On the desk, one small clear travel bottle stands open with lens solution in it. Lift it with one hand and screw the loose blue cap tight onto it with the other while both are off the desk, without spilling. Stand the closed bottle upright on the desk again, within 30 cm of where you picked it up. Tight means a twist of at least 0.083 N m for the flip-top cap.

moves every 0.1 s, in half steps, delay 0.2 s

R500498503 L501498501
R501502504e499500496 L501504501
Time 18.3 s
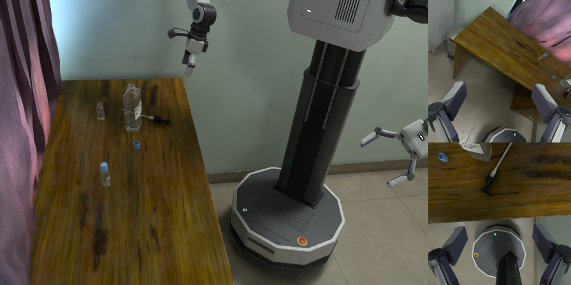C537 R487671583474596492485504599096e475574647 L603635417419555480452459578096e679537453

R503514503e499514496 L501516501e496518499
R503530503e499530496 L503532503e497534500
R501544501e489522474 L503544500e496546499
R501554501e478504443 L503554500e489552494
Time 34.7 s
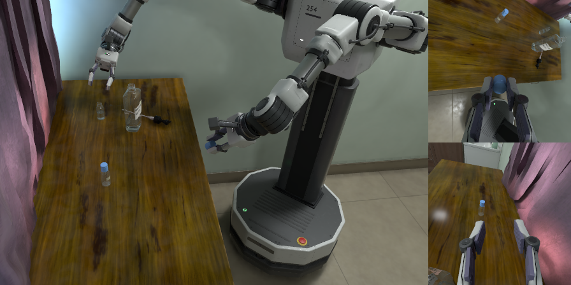C537 R415667542495533406403475497046e467589614 L514655451446575538488449585022e594576479

R478568603493532487500 L529494475479502476500
R491580599493532487500 L530494473480502474500
R503590592492530489500 L530494473480504474500
R515598584490530487500 L530494473479504473500
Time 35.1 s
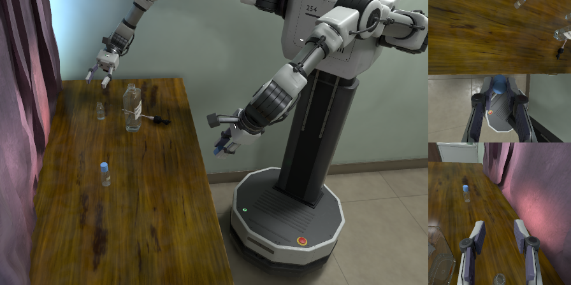C537 R408679564478531407403485518046e467598622 L519654445461588526481464592022e593573481

R522596571492530489500 L529494475479502476500
R528590560490526490500 L527494479482502479500
R526572547493520493500 L523494483486502483500
R520550528496514496500 L516496490492502489500
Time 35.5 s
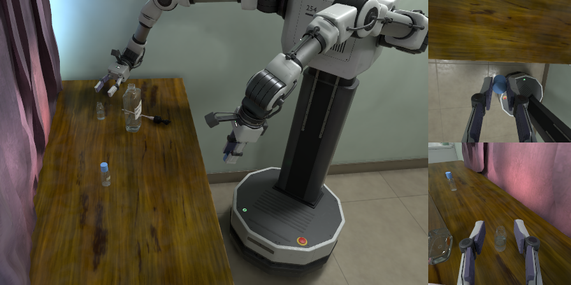C537 R410699580462528412408495538046e467613619 L525653440478596514478481596022e592573482

R513526513497508497500 L510496496496500493500
R508510503499504499500
hold
hold
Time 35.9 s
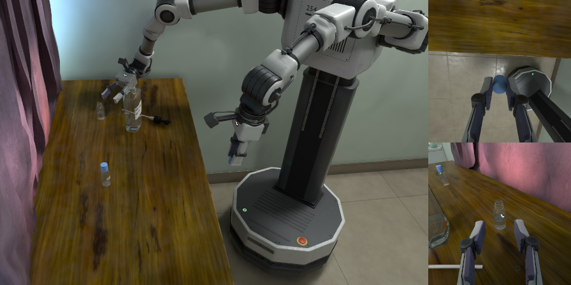C537 R413709586456526414411500545046e469624614 L527652437485599509478488597022e592574483

R503496500
hold
hold
R503494500 L504500501
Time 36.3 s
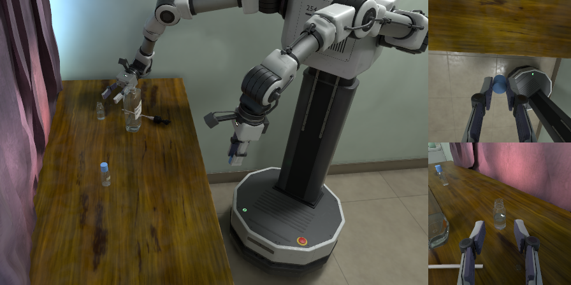C537 R413709586456526414411500546046e469625614 L527652438485599509478488597021e592574483

L506500503
hold
hold
hold
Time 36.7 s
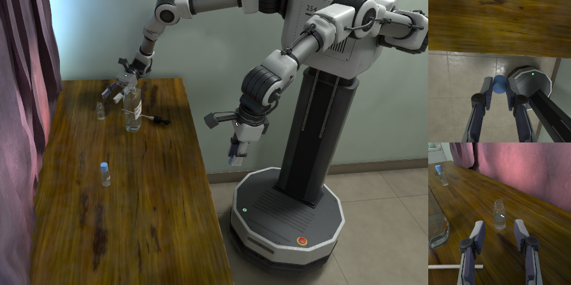C537 R413708586456526414411500546046e469624614 L527653438485599509478488597021e592574483

R496502490
R489508477
R482516459
R476522447
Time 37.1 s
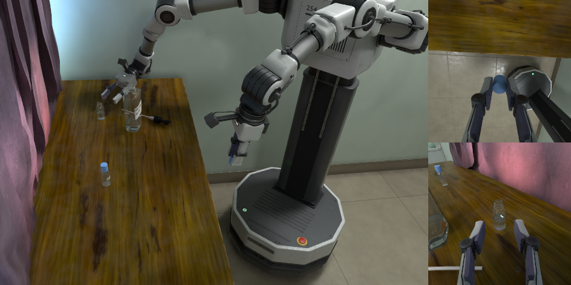C537 R412709584456526414411500546046e469625613 L527653438485599509478488597021e592574483

R477524445
R478522449
R485512464
R493504479
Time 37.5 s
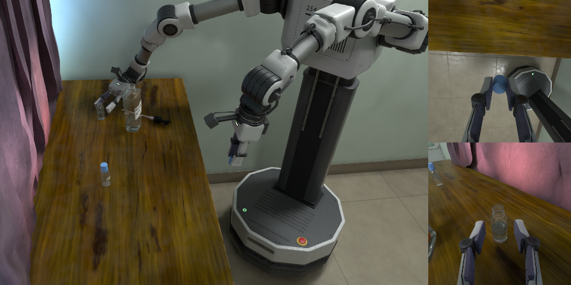C537 R407714574456526414411500545046e471633606 L527653438485599509478488597021e592574483

R499498493
hold
hold
R504498501500500500479
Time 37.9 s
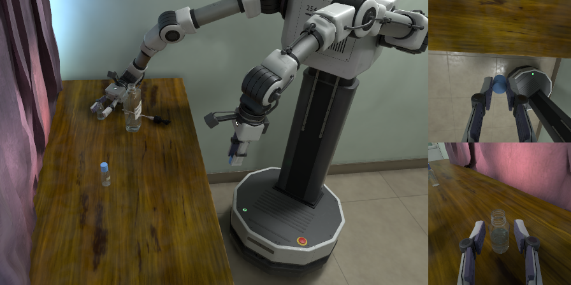C537 R405716570456526414411500546046e473637602 L527653438485599509478488597021e592574483

hold
hold
hold
hold
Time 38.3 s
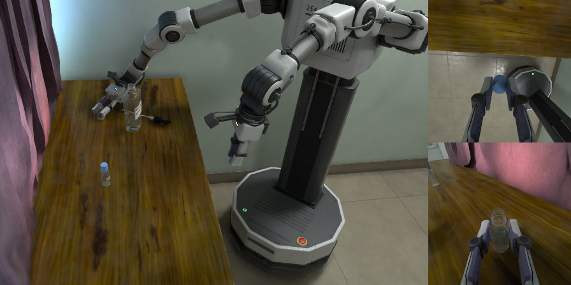C537 R405716570456526414411500546028e473637602 L527653438485599509478488597021e592574483

R503496500500500500495
hold
hold
R503488500
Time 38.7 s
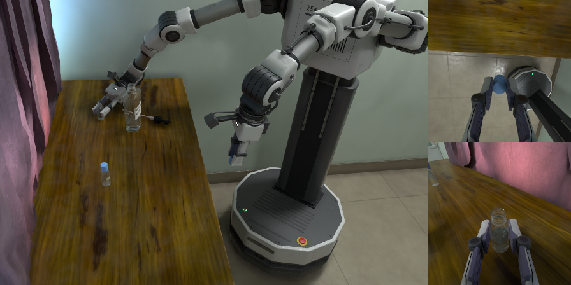C537 R405716570456526414411500546027e473637602 L527653438485599509478488597021e592574483

R503478500
R501462496501498501500
R497446489501496501500
R489434472500492500500 L504498501
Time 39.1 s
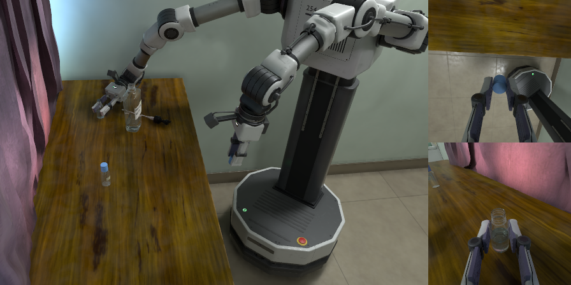C537 R405714570456526414411500546027e472635603 L527653438485599509478488597021e592574483

R483426455500486500500
R481424438501480501500
R481426426504478501500
R487428415504478501500
